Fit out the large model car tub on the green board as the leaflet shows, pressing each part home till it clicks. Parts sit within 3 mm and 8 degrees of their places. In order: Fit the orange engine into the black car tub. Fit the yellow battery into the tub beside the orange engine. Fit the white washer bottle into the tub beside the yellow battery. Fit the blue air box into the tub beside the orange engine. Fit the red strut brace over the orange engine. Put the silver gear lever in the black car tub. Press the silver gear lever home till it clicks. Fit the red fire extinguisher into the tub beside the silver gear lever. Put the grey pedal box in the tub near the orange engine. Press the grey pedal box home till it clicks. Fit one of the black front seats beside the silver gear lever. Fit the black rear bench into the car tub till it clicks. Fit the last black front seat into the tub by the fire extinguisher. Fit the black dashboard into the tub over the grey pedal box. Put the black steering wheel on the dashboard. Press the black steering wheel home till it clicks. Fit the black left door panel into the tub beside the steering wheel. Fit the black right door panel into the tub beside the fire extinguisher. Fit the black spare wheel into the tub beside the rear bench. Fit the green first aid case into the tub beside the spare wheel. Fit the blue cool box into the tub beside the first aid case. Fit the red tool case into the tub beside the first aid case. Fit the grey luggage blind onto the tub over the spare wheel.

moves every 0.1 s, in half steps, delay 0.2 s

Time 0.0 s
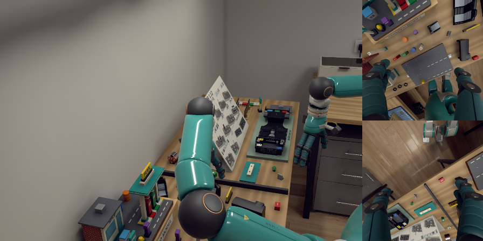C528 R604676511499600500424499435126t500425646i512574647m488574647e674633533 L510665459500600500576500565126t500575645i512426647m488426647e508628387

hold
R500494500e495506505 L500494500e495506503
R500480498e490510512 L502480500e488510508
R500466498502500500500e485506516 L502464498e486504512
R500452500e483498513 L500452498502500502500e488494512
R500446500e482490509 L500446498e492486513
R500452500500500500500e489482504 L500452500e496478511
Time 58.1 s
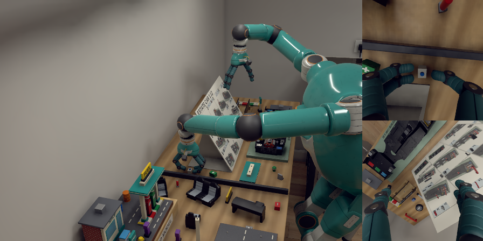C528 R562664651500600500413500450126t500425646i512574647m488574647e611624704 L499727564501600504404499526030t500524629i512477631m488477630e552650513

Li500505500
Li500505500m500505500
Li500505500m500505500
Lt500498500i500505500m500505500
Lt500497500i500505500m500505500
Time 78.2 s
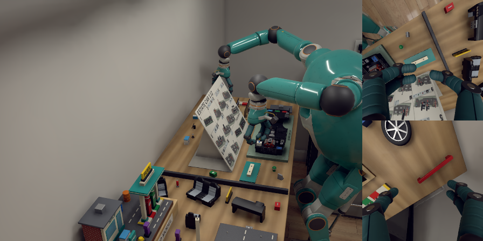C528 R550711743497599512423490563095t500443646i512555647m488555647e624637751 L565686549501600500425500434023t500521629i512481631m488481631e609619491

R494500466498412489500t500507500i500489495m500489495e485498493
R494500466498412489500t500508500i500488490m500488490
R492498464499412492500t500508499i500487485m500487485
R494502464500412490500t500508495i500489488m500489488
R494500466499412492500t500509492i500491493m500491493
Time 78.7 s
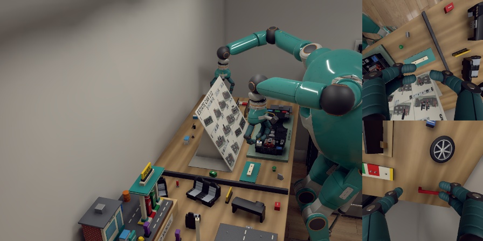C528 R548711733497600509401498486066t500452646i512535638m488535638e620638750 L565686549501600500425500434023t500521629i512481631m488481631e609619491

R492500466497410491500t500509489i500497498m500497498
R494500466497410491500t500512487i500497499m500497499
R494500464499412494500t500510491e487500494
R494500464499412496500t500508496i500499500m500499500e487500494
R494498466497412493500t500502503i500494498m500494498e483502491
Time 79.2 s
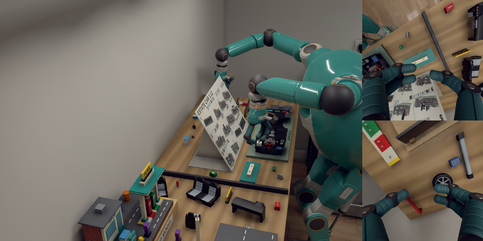C528 R546711724498600506444504417042t500469631i512527631m488527631e616640748 L565686549501600500425500434023t500521629i512481631m488481631e609619491

R494498466497410493500t500494504i500499500m500499500
R494500464497410495500t500501499
R494502464496412497500t500503497
R492500464498412498500
R494500466498410498500
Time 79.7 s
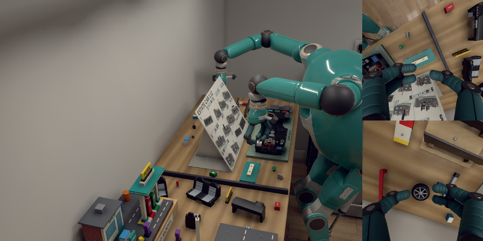C528 R545710714499600502525502403038t500471631i512526630m488526630e612641746 L565686549501600500425500434023t500521629i512481631m488481631e609619491

R494498466496410497500
R494500466496414497500e484500489
R494504468498420500500
R494518475498436500500
R499536484498454500500
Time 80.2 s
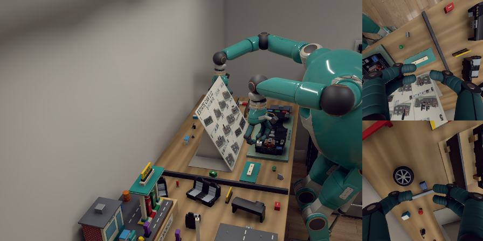C528 R543711705499600499587500451036t500473630i512526630m488526630e607643743 L565686549501600500425500434023t500521629i512481631m488481631e609619491

R499538492498476500500
R500528498
R500518500
R500512500
hold
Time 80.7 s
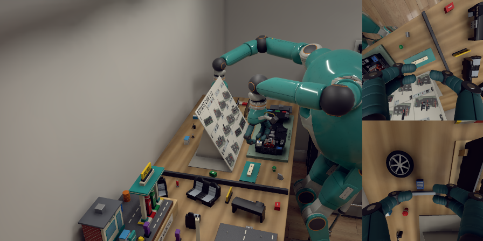C528 R543718702500600498596499471036t500473630i512526630m488526630e605647742 L565686549501600500425500434023t500521629i512481631m488481631e609619491

hold
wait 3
R493516503t500501499i500499500m500499500
R489530504500498502500t500505498i500497499m500497499
R493532503t500502500i500499500m500499500
R498526502t500505499i500496499m500496499
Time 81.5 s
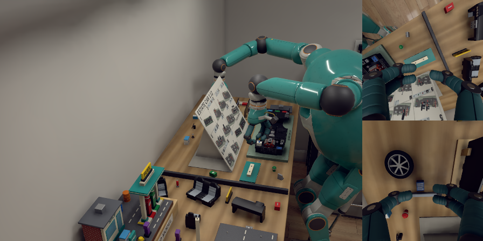C528 R542721703500600498596500471035t500473629i512526630m488526630e605649741 L565686549501600500425500434023t500521629i512481631m488481631e609619491

R500518502t500500501i500499501m500499501
R500510500t500502500i500498500m500498500
Rt500498501i500501501m500501501
R500502500t500499500i500500501m500500501
Rt500503500i500496500m500496500
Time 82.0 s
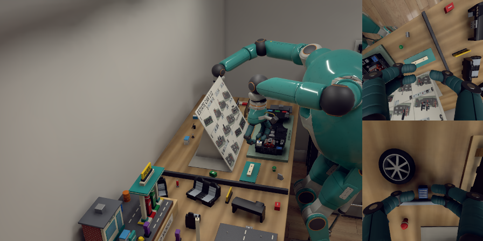C528 R541726703499600498596500472029t500477629i512523630m488523630e604651741 L565686549501600500425500434023t500521629i512481631m488481631e609619491

Rt500505500i500495500m500495500
Ri500495500m500495500
Rt500503500i500495500m500495500
Rt500502500i500495500m500495500
Rt500502500i500495500m500495500
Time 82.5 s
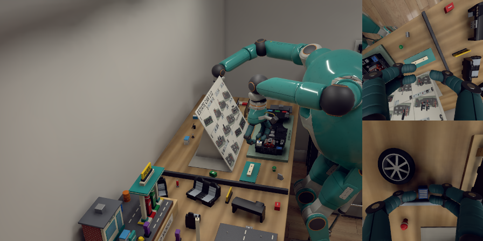C528 R541727703499600498596500472020t500481629i512518631m488518631e604651741 L565686549501600500425500434023t500521629i512481631m488481631e609619491

Rt500503500i500495500m500495500
Rt500504500i500495500m500495500
Rt500501500i500495500m500495500
Rt500501499i500498499m500498499
Rt500503498i500498498m500498498
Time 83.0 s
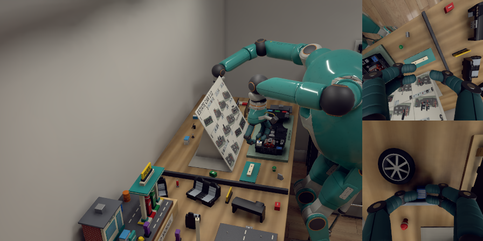C528 R541726703499600498596500472013t500483630i512512631m488512631e604651741 L565686549501600500425500434023t500521629i512481631m488481631e609619491

Rt500505497i500497498m500497498
Rt500505498
hold
hold
R500486500t500506498i500496498m500496499
R500468500
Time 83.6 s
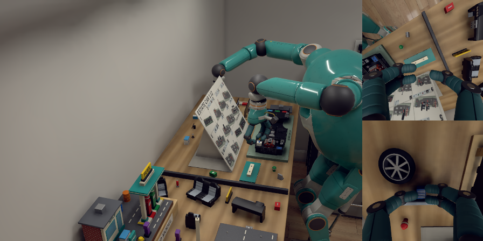C528 R541726703499600498596500472012t500483630i512512631m488512630e604651741 L565686549501600500425500434023t500521629i512481631m488481631e609619491

R500446498t500506497i500495498m500495498
R507430497502502498500e507462505
R522412490502510498500t500508496i500493497m500493497
R544408480500518500500
R575432465500528500500t500509495m500493496
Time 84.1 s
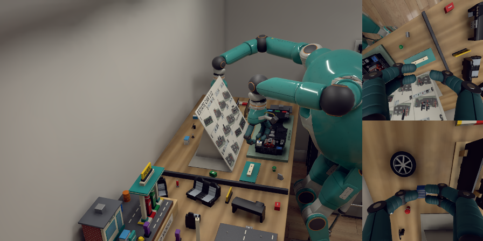C528 R543710702499600499595500469011t500483630i512512631m488512631e606643742 L565686549501600500425500434023t500521629i512481631m488481631e609619491

R599462449500536498500
R598484428500542498500t500510494i500492496m500492496
R587496410498544498500e489492492
R574502395498546498500t500511493i500491495m500491495e462498475
R561502387498546498500
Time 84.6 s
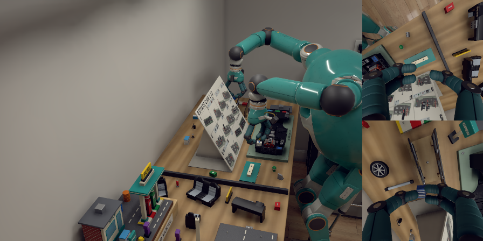C528 R566700686499600499579500439011t500483630i512511631m488511631e612637745 L565686549501600500425500434023t500521629i512481631m488481631e609619491

R550500381500546500500
R544502378500544500500
R539500377498544500500
R537500377498544498500e416510393
R535500376500544498500e422504380
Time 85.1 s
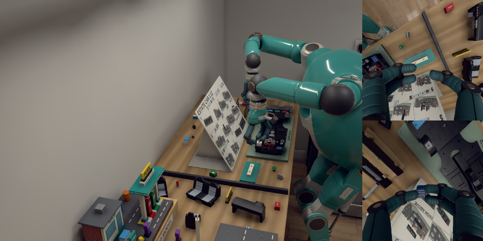C528 R580700653499600500548500412011t500483630i512511631m488511631e590641727 L565686549501600500425500434023t500521629i512481631m488481631e609619491

R533500376500544500500e436504372
R533500376498542500500e451502369
R535502376498542500500
R537502377500544500500
R535498376500542502500
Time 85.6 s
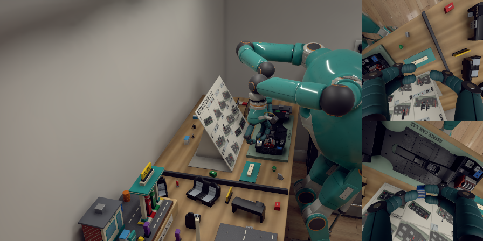C528 R589701619500600500510500400011t500483630i512511631m488511631e573641692 L565686549501600500425500434023t500521629i512481631m488481631e609620491

R534500382498540502500
R530504390498538500500
R523520417498530500500
R516536446498520500500
R507536475
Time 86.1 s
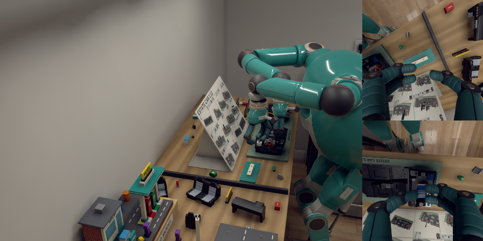C528 R597702589500600501474501403011t500483630i512511631m488511631e573642659 L565686549501600500425500434023t500521629i512481631m488481631e609619491

R501528492
R500518500
R500510500
R500506500
hold
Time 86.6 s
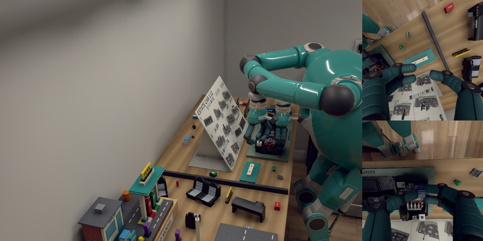C528 R597709585500600500471500404011t500483630i512511631m488511631e574646656 L565686549501600500425500434023t500521629i512481631m488481631e609619491

hold
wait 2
R499510504502500502500
R499522506
R500522502502500500500e500504498
R498516500
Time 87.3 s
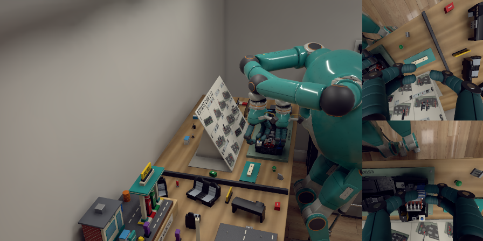C528 R597711586499600501471501404011t500483630i512511631m488511631e574648656 L565686549501600500425500434023t500521629i512481631m488481631e609619491

R498510500t500512492i500492496
R500508500
hold
hold
hold
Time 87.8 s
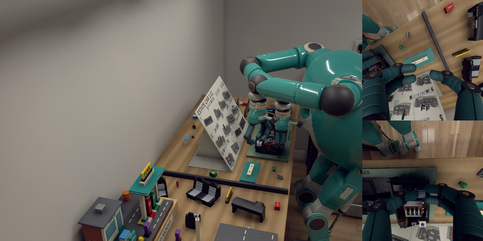C528 R597714586499600501471501404011t500484630i512512631m488512631e574648656 L565686549501600500425500434023t500521629i512481631m488481631e609620491

hold
hold
R500504500
R500508500
R500510500
R500514500
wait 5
R500506502
R500500502t500509495i500494497m500494497
Rt500503498i500498499m500498499
Rt500499500i500501500m500501500
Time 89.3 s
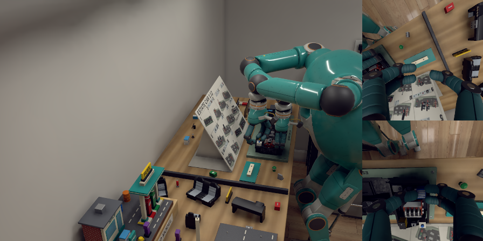C528 R597715586499600501471501404011t500483629i512512631m488512631e574648656 L565686549501600500425500434023t500521629i512481631m488481631e609620491

Rt500497500i500502500m500502500
R500500500t500496500i500504500m500504500
Rt500495500i500505500m500505500
Rt500495500i500507500m500506500
Ri500505500
Rt500496501
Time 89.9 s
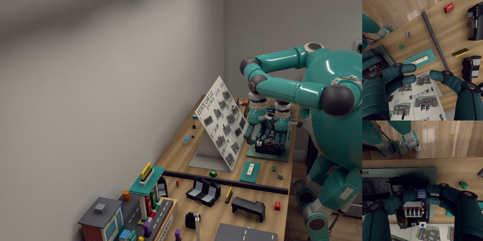C528 R597715586499600501471501404019t500480629i512516631m488516631e574648656 L565686549501600500425500434023t500521629i512481631m488481631e609620491

R502500502
hold
Rt500496502
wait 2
R502484502
R502468502
R500458502t500501501
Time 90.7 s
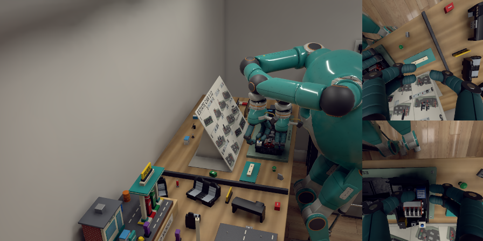C528 R597713586500600502471501404026t500476629i512520631m488519631e574648656 L565686549501600500425500434023t500521629i512481631m488481631e609620491

R498460500t500504500
R498466498
R500476500t500503499
R500488500
hold
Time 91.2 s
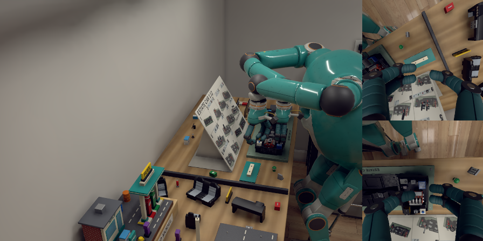C528 R597704586499600501471501404024t500479630i512520631m488519631e574643656 L565686549501600500425500434023t500521629i512481631m488481631e609620491

hold
Rm500501500
Rt500494507i500506506m500507506
Rt500479515i500523515m500523515
Rt500458517i500542516m500542516
Rt500454510i500547509m500547510
Rt500468503
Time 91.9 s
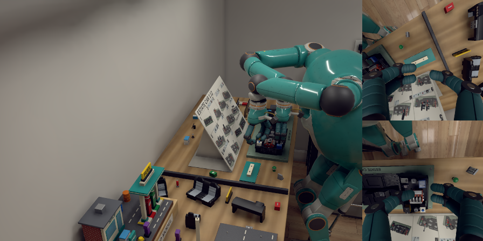C528 R597703586499600501471501404047t500468640i512532642m488532641e574642656 L565686549501600500425500434023t500521629i512481631m488481631e609620491

Rt500482498i500517498m500517498
Rt500493498
hold
R500496502t500503499i500496500m500497500
R499482504500502500500t500512500i500488500m500488500
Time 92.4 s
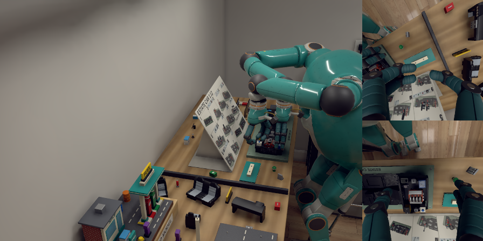C528 R597703586500600501471501404126t500426646i512573647m488573647e574642656 L565686549501600500425500434023t500521629i512481631m488481631e609620491

R498470512500506500500t500512500m500488500
R495472540500520500500t500511500i500489500m500489500
R491480570500534502500t500507500i500489500m500490500
R487490595500548502500t500505500i500489500m500489500e489488594
R486498613500558500500t500505500i500489500m500489500e493492617
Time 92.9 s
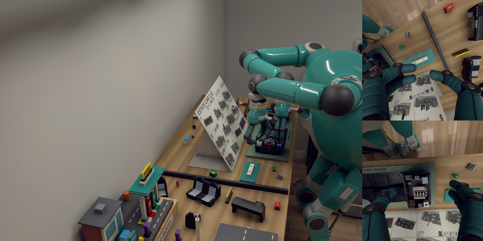C528 R597698592499600501461501408103t500439646i512560647m488560647e573639665 L565686549501600500425500434023t500521629i512481631m488481631e610620491

R484502623500562500500t500506500i500489500m500489500e501498628
R485504625500562500500t500507500i500489500m500489500e514496635
R483500625500562500500t500508500i500489500m500489500e528494637
R484500623500564500500t500508500i500488500m500489500e542494636
R481504625500564498500t500509500i500488500m500488500e559496637
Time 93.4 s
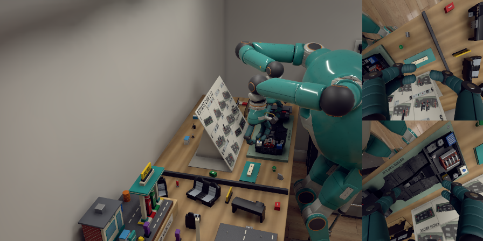C528 R593697624499600500418499442078t500448646i512543647m488544647e576637700 L565686549501600500425500434023t500521629i512481631m488481631e610619491

R476500624500564500500t500509500i500488500m500488500
R470502623500564500500t500509500i500488500m500487500
R464502620500564500500t500511499i500494499m500494499
R460502619500564500500t500512499i500495499m500494499
R454500618502566500500t500512500m500497500
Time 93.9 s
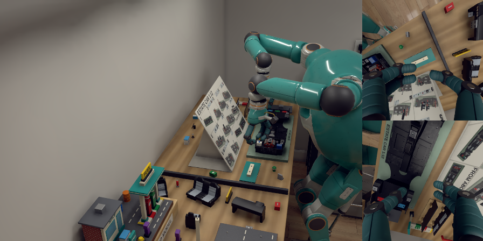C528 R587698658499600500400499500049t500461646i512526647m488527647e598635735 L565686549501600500425500434023t500521629i512481631m488481631e610620491

R449500615502564500500t500501500i500498500m500498500
R445502612500564500500t500505499i500493499m500493499
R439502611500564500500t500502500i500501501m500499500
R435502610500564500500t500509498i500497499m500496499
R434502608500562500500t500502501i500502501m500503501e527492509
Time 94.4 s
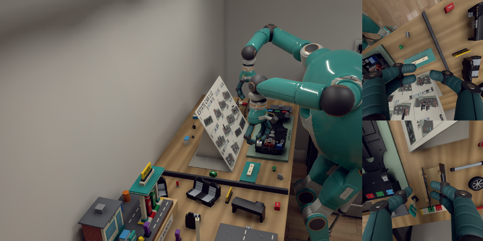C528 R574698690500600499418500558033t500471645i512521646m488521646e621632749 L565686549501600500425500434023t500521629i512481631m488481631e610620491

R434502606502562500500t500503500i500498500m500499500e513492504
R434500606502564500500t500499501i500502501m500503501
R434502608502564500500
R432504608500562500500i500502500m500502500
R432504604500562502500
